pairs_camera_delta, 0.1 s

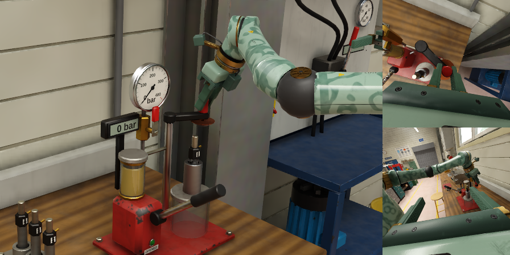R 450 -191 1551, -76 24 -60, -65 -31 70, 110. L 30 -58 1531, -42 72 55, 59 -24 77, 21. Camera 1634, 6 -94 -34

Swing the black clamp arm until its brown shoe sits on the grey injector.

R: position x=+1 y=+0 z=-4 rotation rx=+0.2 ry=+0.0 rz=+0.1 | L: position x=+2 y=+11 z=-25 rotation rx=-1.7 ry=+8.4 rz=+2.9 grip=-21
